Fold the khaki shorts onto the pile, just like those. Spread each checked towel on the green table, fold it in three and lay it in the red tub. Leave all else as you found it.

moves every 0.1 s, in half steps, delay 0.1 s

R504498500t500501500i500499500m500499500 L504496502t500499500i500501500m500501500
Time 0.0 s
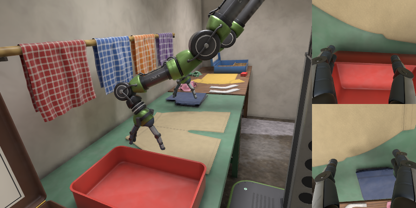C519 R536598557500600500413500549126t500425646i512574647m488574647e598512540 L477605427500600500587500451126t500575645i512426647m488426647e540511430

R503498503499504502500t500509500i500491500m500491500 L505496504501498503500t500491500i500509500m500509500
R502496510501510503500t500512500i500488500m500488500 L509496510503496503500t500488500i500512500m500512500
R502496516500514504500t500511499i500489499m500489499 L512496516506492507500t500489500i500511500m500511500
R502494521500518504500t500510499i500490499m500490499 L515496520507490510500t500489500i500511500m500511500
R501494522501522507500t500511500i500489500m500489500 L515494524509490510500t500489500i500511500m500511500
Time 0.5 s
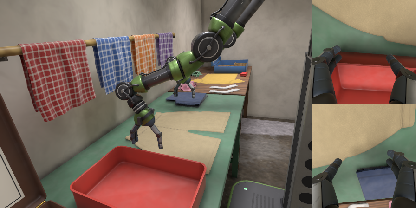C519 R536597559499600500416499554102t500439645i512559647m488559647e599513541 L478604429497600502589504454103t500561646i512441647m488441647e544514430

R502494525501524507500t500512500i500488500m500488500 L517494525510488513500t500489500i500511500m500511500
R503494528501526507500t500512500i500488500m500488500 L519492530510488513500t500489500i500511500m500511500
R502492529501528507500t500512500i500488500m500488500 L523492532511486514500t500489500i500511500m500511500
R501492531501530507500t500512500i500488500m500488500 L523492537511486514500t500489500i500511500m500511500
R502492534501530507500t500505500i500496500m500496500 L525492537513486515500t500494500i500505500m500505500
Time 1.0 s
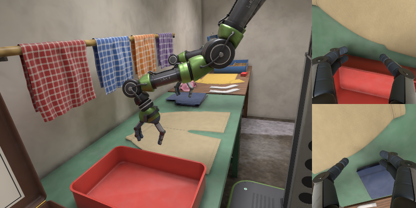C519 R535596564494600502427494568066t500458646i512541647m488541647e603514543 L481603435488599508592514462069t500543646i512458647m488458647e555521430

R502492534500532509500t500515498i500488499m500488499 L527492543513484515500t500491499i500507499m500507499
R505490537500532509500t500504500i500497500m500497500 L530492546513484515500t500497500i500504500m500504500
R505490537502534510500t500515497i500488498m500488498 L533492550513482515500t500491498i500507499m500507499
R506490542502536510500t500496501i500502501m500502501 L534490552514482517500t500481496i500515498m500515498
R506490542502536510500t500495501i500503501m500503501 L536490553514482517500t500501500i500501500m500501500
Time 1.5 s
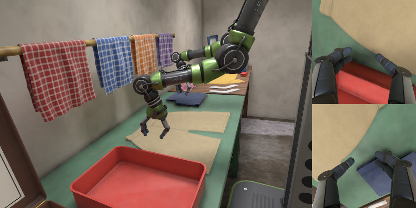C519 R535595571489599505445490583043t500471644i512531646m488531646e607517545 L486602445477596514593526475044t500530644i512468646m488468646e567526430

R507488544502538510500i500505501m500505501 L538490556516482518500i500496501m500496501
R507488544500538509500 L539490559515482515500t500510502
R508488547499540506500 L542490562512480512500
R507486549497542503500 L545488566511480505500
R510486552496544500500 L552488569509478500500
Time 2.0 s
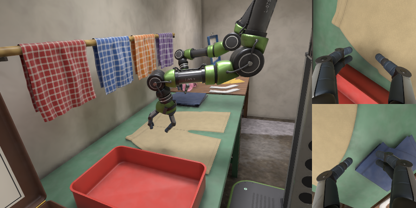C519 R536593581486599508469488594055t500464646i512535647m488535647e611518548 L493600457465592519592537490054t500536645i512465647m488465647e580530430

R509484554494544499500 L561486571511478496500
R510484557494546499500 L569486572509478495500
R511482559494546499500 L577484573509478495500
R511482559493546501500 L581484573508478492500
R513480560491546500500 L587484576508478492500
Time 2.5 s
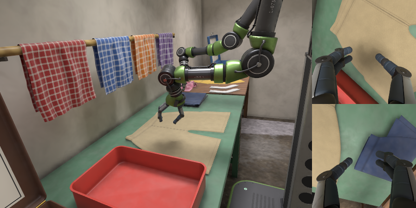C519 R538590592489599507500493600055t500464646i512535647m488535647e612516554 L506598471465592518594534506055t500536646i512465647m488465647e590531429

R515480559492546499500 L589484575510478493500
R515480559492546499500 L589482575510478493500
R518482558494546499500 L590482573510478493500
R520484555494544499500 L588482572508480492500
R520484553494544499500 L586482569506480492500
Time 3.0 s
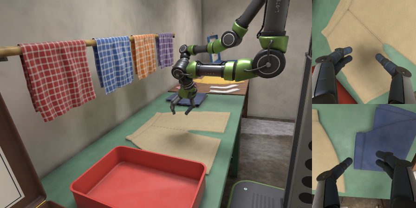C519 R541587604492600505531498595055t500464646i512535647m488535647e613514560 L523594486466593518593530522055t500536646i512465647m488465647e599532426

R521486551495542498500 L582480567501484487500
R520486548496542498500 L580480566498486484500
R521488546497540497500 L578480565495490482500
R522488545497538497500 L577480563493490482500
R522488545497538497500 L574478559493492482500
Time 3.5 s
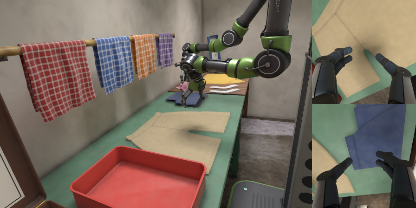C519 R545584614495600504556500583055t500464646i512536647m488536647e615513563 L539591500474596513593521531055t500536646i512465647m488465647e599532426

R521488542496536498500 L573478557493492482500
R521490542496536498500 L572478554493492482500
R522490540496534498500 L571478553493492482500
R521490538497532497500 L569478552495492482500
R520490535499532497500 L566478549494492484500
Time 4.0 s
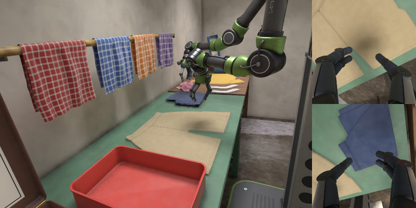C519 R549583622497600502574501567055t500464646i512536647m488536647e617513567 L553587511485599507593512535055t500536646i512465647m488465647e596532430

R518490534499530497500 L563480545494492484500
R519492532499528497500 L560480542496492485500
R518492530499526497500 L557480539496494485500
R516492527498526499500 L554480537495494487500
R515494524498524499500 L549482533496494489500
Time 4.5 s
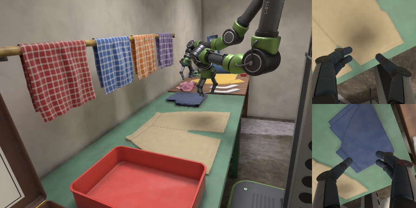C519 R552581629499600501586500551055t500464646i512536647m488535647e619512569 L565583520494600502592504540055t500536646i512465647m488465647e594531435

R514494522498522499500 L546484529496496489500
R512494516499516497500 L536488522497496492500
R508496508
hold
R501498498500502500500 L504498500501500498500
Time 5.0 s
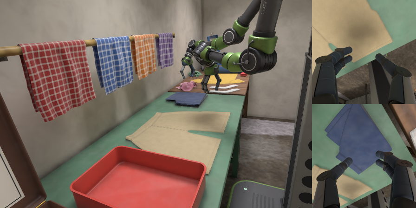C519 R554581633500600500591500542055t500464646i512536647m488536647e619511570 L572581524499600499591501542055t500536646i512465647m488465647e593531439

hold
L502498496
hold
hold
R502496496
R502494495 L501498494
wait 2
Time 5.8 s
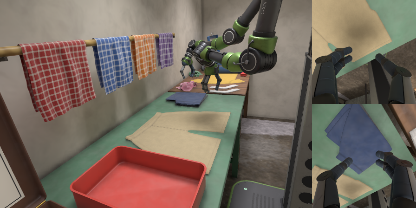C519 R554581633500600500591500542055t500464646i512536647m488536647e619512570 L572581524500600500591500542055t500536646i512465647m488465647e593531438

hold
hold
hold
B500501501
B500502503
B500503505
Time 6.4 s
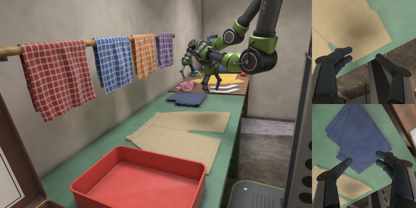C519 R553581632500600500591500542055t500464646i512536647m488536647e619512569 L572581523500600500591500542055t500536646i512465647m488465647e593531438

B501504508
B501506510
B501507511
B501508512
B501508514
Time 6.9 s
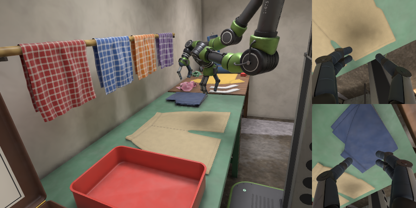C519 R545581626500600500589500545055t500464646i512536647m488536647e613512566 L568581518500600500589500545055t500536646i512465647m488465647e592531433

B501509515
B501510516
B501510517
B501510518
B501510518
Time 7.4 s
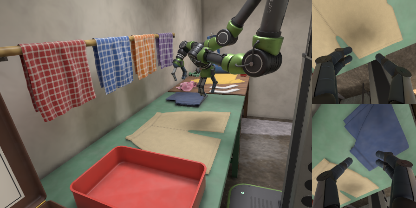C519 R533581616500600500586500551055t500464646i512536647m488536647e604512560 L562581509500600500586500551055t500536646i512465647m488465647e591531426

B502511518
B502511517
B501510517
B501509516
B501509515
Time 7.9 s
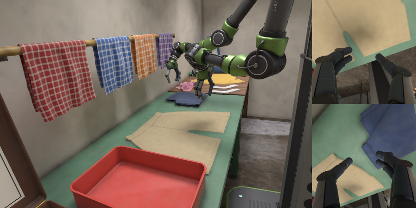C519 R520581604500600500583500556055t500464646i512536647m488536647e595512553 L556581499500600500583500556055t500536646i512465647m488465647e590531418

B501508513
B501507512
B501506511
B501505509
B500504506
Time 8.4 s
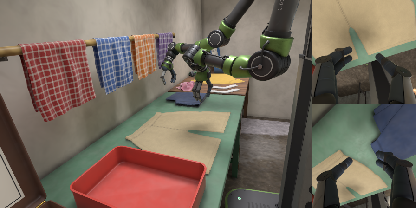C519 R512581595500600500580500559055t500464646i512536647m488536647e589512548 L552581493500600500580500560055t500536646i512465647m488465647e590531413

B500503504
hold
B500501501
hold
B500501502
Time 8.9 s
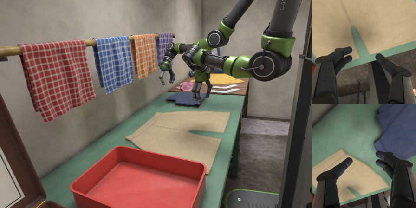C519 R511581594500600500580500560055t500464646i512536647m488536647e588512546 L552581491500600500580500560055t500536646i512465647m488465647e590531412

hold
B500501503
B501502503
B501502504
B500502504
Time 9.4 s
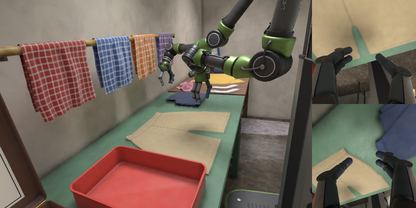C519 R509581592500600500579500561055t500464646i512536647m488536647e586512545 L551581490500600500579500561055t500536646i512465647m488465647e590531411

B500503505
B500504505
B501504505
B501503506
B501504507
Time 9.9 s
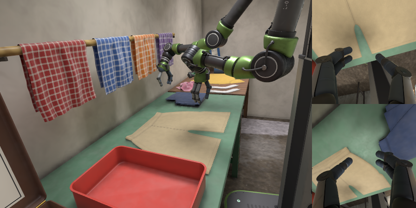C519 R505580588500600500578500562055t500464646i512536647m488536647e584512543 L549581486500600500578500563055t500536646i512465647m488465647e590531408

B500504507
B500505507
B500504508
B501505508
B501505509
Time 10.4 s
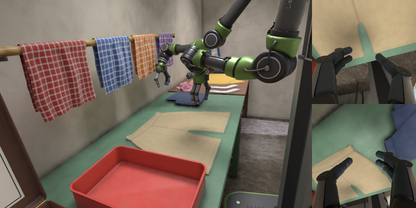C519 R501580582500600500576500565055t500464646i512536647m488536647e581512539 L547581482500600500576500565055t500536646i512465647m488465647e591531405

B501505509
B501505509
B501506509
B500506509
B500505509
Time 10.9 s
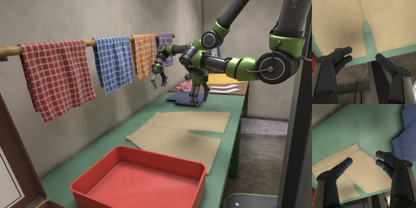C519 R495581575500600500574500567055t500464646i512536647m488536647e576512535 L545581476500600500574500567055t500536646i512465647m488465647e591531401

B501505509
B501506509
B501506509
B501505509
B501505509
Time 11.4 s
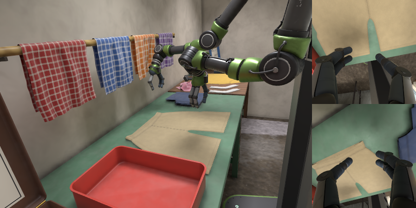C519 R489581567500600500572500570055t500464646i512536647m488536647e572512530 L543581471500600500572500570055t500536646i512465647m488465647e591531397

B500505509
B500505508
B500505508
B501505508
B501504508
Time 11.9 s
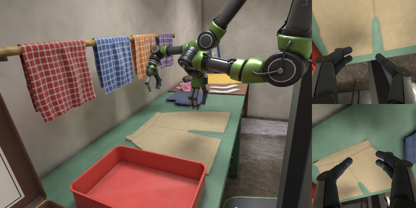C519 R485581560500600500570500572055t500464646i512536647m488536647e569512526 L541581465500600500570500572055t500536646i512465647m488465647e592531393

B501504507
B500504507
B500504506
B501504506
B501503505
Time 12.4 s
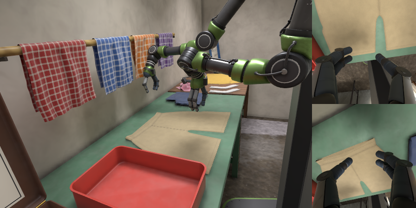C519 R481581555500600500568500573055t500464646i512536647m488536647e566512522 L540581461500600500568500574055t500536646i512465647m488465647e592531390

B500503505
B500502504
B500502504
B500502503
B500502503
